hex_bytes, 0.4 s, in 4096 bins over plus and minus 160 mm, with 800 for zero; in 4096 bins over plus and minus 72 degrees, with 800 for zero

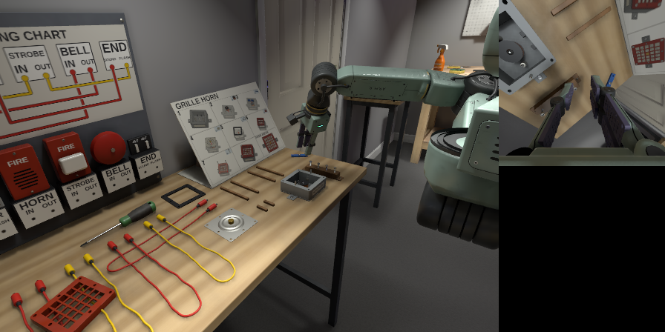R 166 348 845, -10 92 38, -26 -39 88, 28. Base. Camera 449, -3 44 90, 100 6 0

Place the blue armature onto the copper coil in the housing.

685AE9A077758109BAC3C800800800
